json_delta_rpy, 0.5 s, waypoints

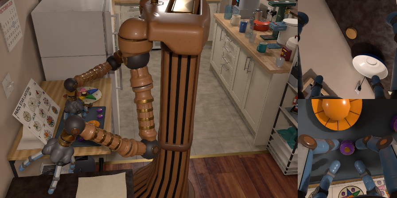R 530 47 52, 0 0 -100, 69 73 0, 56, tips 0 -37 178, 37 0 179, 0 39 179, -39 0 179. L 413 627 245, 52 12 -85, -69 -53 -50, 195, tips 0 110 179, 110 0 179, 0 -110 179, -110 0 179. Base. Camera -169 1426 1192, 13 -83 -55, -99 -16 0

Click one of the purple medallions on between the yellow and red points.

{"right": {"position": {"x": -0.3, "y": -0.1, "z": -26.5}, "grip": 0.21, "thumb": {"thumb_x": 0.0, "thumb_y": 5.6, "thumb_z": -0.8}, "index": {"index_x": -7.2, "index_y": 0.0, "index_z": -2.1}, "middle": {"middle_x": 0.0, "middle_y": -8.1, "middle_z": -2.0}, "ring": {"ring_x": 7.7, "ring_y": 0.0, "ring_z": -2.0}}, "left": {"position": {"x": 0.0, "y": 0.1, "z": 0.0}, "rotation": {"roll": 0.1, "pitch": 0.0, "yaw": 0.0}, "ring": {"ring_x": -0.1, "ring_y": 0.0, "ring_z": 0.0}}, "base": {"forward": -0.1, "left": -0.1, "turn_left": 0.0}}
